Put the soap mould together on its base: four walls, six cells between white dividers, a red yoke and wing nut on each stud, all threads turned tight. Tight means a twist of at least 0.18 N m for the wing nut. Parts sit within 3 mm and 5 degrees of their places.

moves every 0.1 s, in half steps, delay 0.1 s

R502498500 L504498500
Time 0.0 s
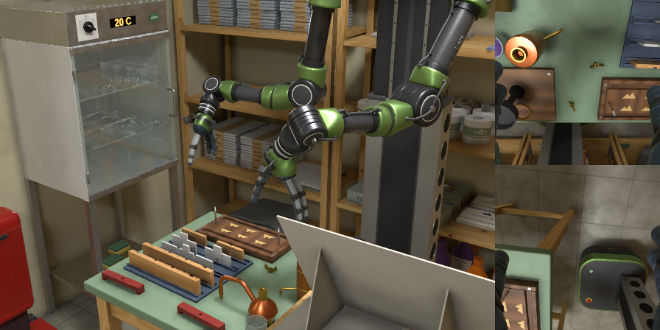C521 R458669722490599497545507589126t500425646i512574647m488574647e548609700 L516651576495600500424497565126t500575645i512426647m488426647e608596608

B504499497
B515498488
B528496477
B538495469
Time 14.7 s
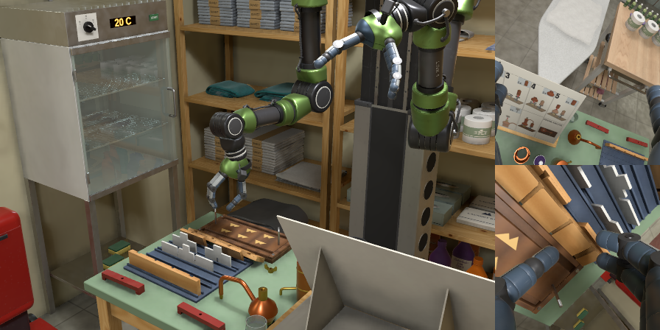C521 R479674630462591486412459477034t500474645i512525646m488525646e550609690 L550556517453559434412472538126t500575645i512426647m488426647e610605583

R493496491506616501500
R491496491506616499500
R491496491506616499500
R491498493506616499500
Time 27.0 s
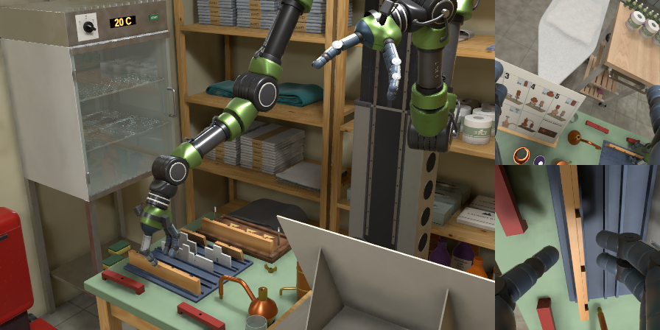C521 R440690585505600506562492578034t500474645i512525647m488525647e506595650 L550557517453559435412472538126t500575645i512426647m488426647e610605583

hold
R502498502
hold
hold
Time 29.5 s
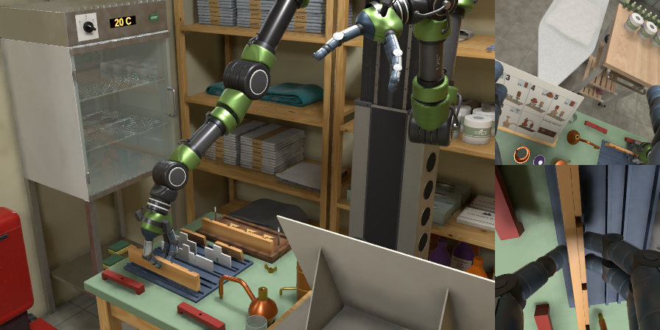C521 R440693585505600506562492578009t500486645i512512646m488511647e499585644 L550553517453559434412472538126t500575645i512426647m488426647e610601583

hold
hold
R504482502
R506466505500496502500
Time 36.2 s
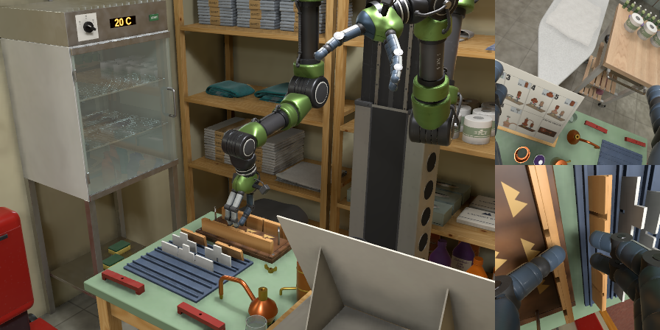C521 R489686623480595477442470425022t500480645i512519647m488519647e547605689 L550553518453559434412472538126t500575645i512426647m488426647e610601583

R473534445516500483500
R492522479509500491500
hold
hold
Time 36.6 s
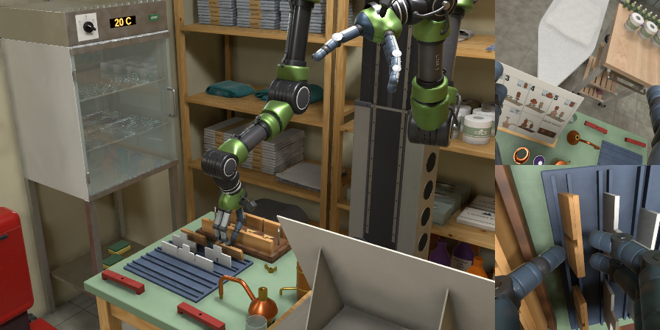C521 R484692613489599487439483423022t500480645i512519647m488519647e531604671 L550553517453559435412472538126t500575645i512426647m488426647e610601583

hold
hold
R498500500
hold
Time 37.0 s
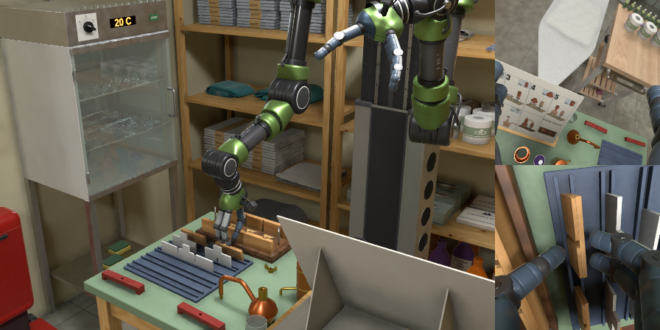C521 R485692613490599487439483423022t500480645i512519647m488519647e531604670 L550553518453559434412472538126t500575645i512426647m488426647e610601583

hold
R502512502
R502526502
R500534502
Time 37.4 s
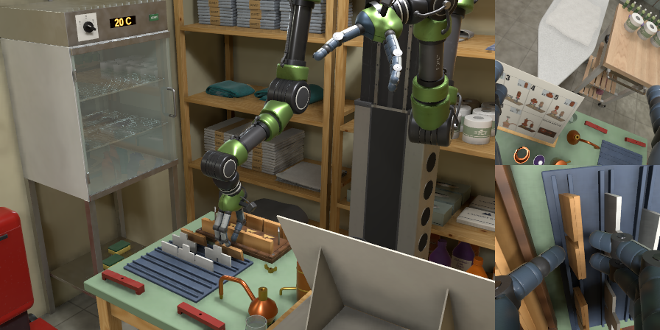C521 R484693613490599487439483423022t500480645i512519647m488519647e530604670 L550553517453559434412472538126t500575645i512426647m488426647e610601583

R500530502
R500520502
hold
R502502502
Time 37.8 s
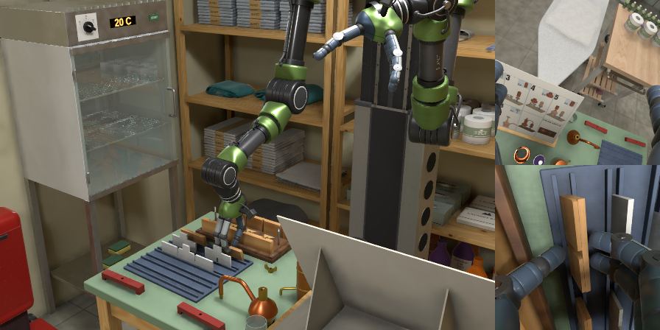C521 R484698613490599487439483423022t500480645i512519647m488519647e529603668 L550553517453559434412472538126t500575645i512426647m488426647e610601583

hold
hold
hold
Rt500504500i500494499m500494499
R502500504
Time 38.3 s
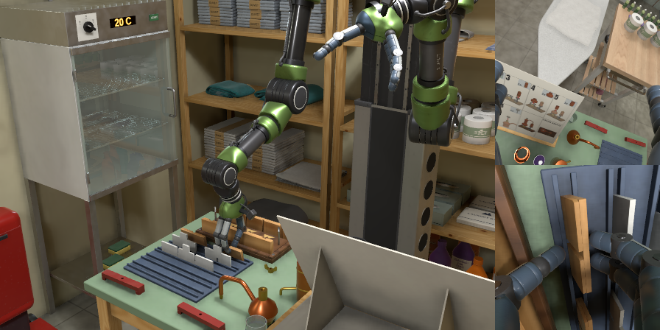C521 R484698613490599487439483423022t500480645i512519647m488519647e529603668 L550553517453559434412472538126t500575645i512426647m488426647e610601583

Rt500504501i500494500m500494500
R504498504t500504500i500495500m500495500
Rt500505500i500496500m500495500
Rt500506500i500495500m500494500
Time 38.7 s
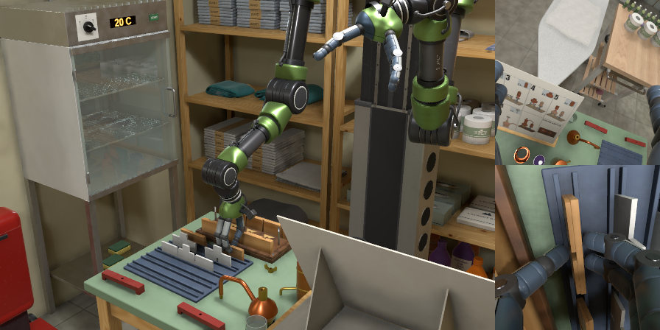C521 R484699614490599487439483423011t500484646i512513647m488512647e529603668 L550553517453559434412472538126t500575645i512426647m488426647e610601583

Rt500501500i500495500m500499500
Rt500503498i500498499m500497498
Rt500509496i500494497m500493497
Rt500515493i500491495m500489495
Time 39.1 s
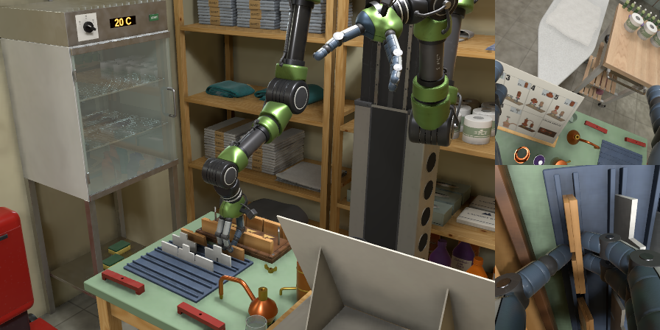C521 R485698614490599487439483423007t500486646i512510647m488510647e529603668 L550553517453559434412472538126t500575645i512426647m488426647e610601583

Rt500515493i500490495m500488495
hold
R500494502i500490496
R502486502
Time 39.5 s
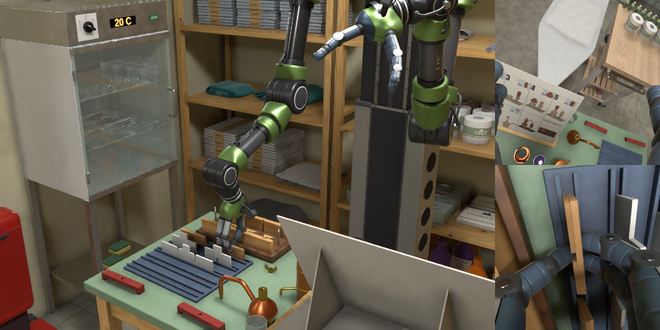C521 R485698614490599487439483423005t500488645i512510646m488510647e529603668 L550553517453559434412472538126t500575645i512426647m488426647e610601583

R504464502498496502500
R508436505498488504500
R519414510495470508500
R539406518493442515500
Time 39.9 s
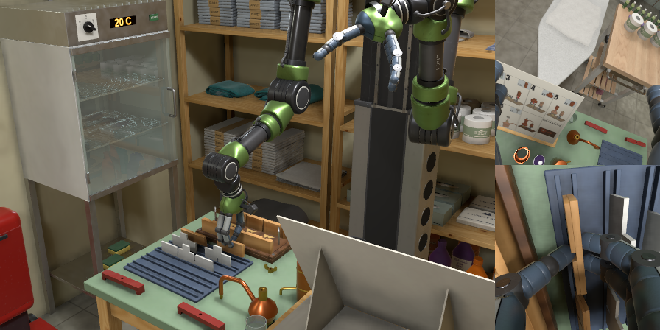C521 R485693614489598486441482422005t500488645i512510646m488510647e531604671 L550553517453559434412472538126t500575645i512426647m488426647e610601583

R556416525492418519500
R565432530496404522500
R569452533502400520500
R571470533508398519500
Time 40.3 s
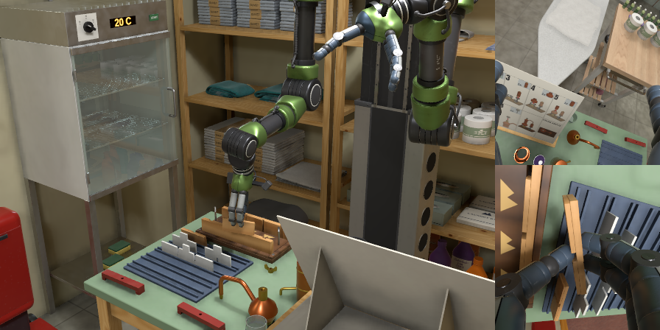C521 R493679617487596477479475406005t500488645i512510646m488510647e542606684 L550553517453559434412472538126t500575645i512426647m488426647e610601583

R569486533511398515500
R569496531515398509500
R569508531518400502500
R570522527520404496500
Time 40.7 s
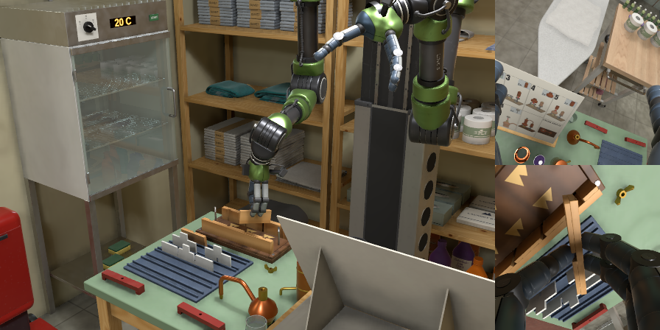C521 R505675622493597476538481410005t500488645i512510646m488510647e548604698 L550553517453559434412472538126t500575645i512426647m488426647e610601583

R558532524517420494500
R539538516511446493500
R521532510504472496500
R510518503502488498500
